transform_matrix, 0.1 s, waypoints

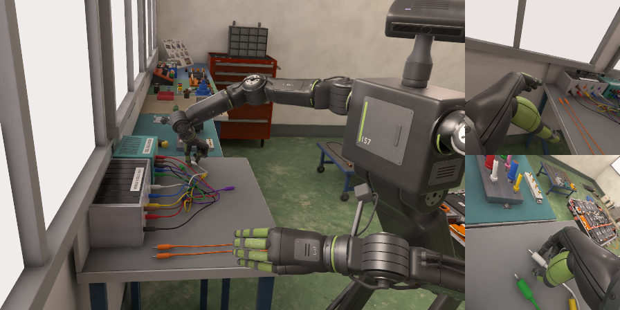R 380 -645 15, 3 -5 -100, -90 -44 0, 15, tips 15 24 124, 17 66 125, 6 42 82, -10 41 63, -22 40 58. L 526 161 191, -2 -85 -53, -96 17 -23, 96, tips 15 12 123, 21 -106 124, 4 -106 125, -13 -107 122, -28 -104 102. Base. Camera 872 685 602, -42 -83 -36, -90 42 6
right matrix: 0.441 -0.897 0.025 0.380 -0.896 -0.442 -0.054 -0.645 0.059 0.001 -0.998 0.015; gripper: 0.015; thumb: 0.015 0.024 0.124; index: 0.017 0.066 0.125; middle: 0.006 0.042 0.082; ring: -0.010 0.041 0.063; little: -0.022 0.040 0.058
left matrix: -0.287 -0.958 -0.018 0.526 -0.505 0.167 -0.847 0.161 0.814 -0.234 -0.531 0.191; gripper: 0.096; thumb: 0.015 0.012 0.123; index: 0.021 -0.106 0.124; middle: 0.004 -0.106 0.125; ring: -0.013 -0.107 0.122; little: -0.028 -0.104 0.102
base: 0.000 0.000 0.000

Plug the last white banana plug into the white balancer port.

right matrix: 0.428 -0.897 0.116 0.377 -0.865 -0.443 -0.235 -0.638 0.262 0.000 -0.965 0.032; gripper: 0.013; thumb: 0.015 0.027 0.124; index: 0.016 0.067 0.125; middle: 0.006 0.043 0.076; ring: -0.010 0.040 0.065; little: -0.021 0.040 0.059
left matrix: -0.287 -0.958 -0.018 0.526 -0.504 0.167 -0.847 0.160 0.815 -0.234 -0.531 0.191
